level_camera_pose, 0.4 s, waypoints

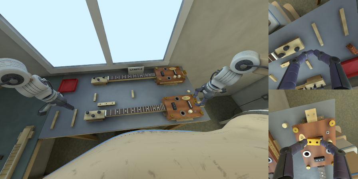R 405 535 259, -1 100 -1, -13 -1 -99, 33, tips 0 -24 146, 0 25 146. L -387 517 196, 0 100 0, -96 0 29, 0, tips 0 9 145, 0 -5 146. Base. Head -14 57. Camera 644, 0 84 54, 100 0 0
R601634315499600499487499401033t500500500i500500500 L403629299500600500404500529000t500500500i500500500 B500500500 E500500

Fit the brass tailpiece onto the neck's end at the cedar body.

R618635315500600500506500400018t500510496i500484495 Lt500498499i500504499
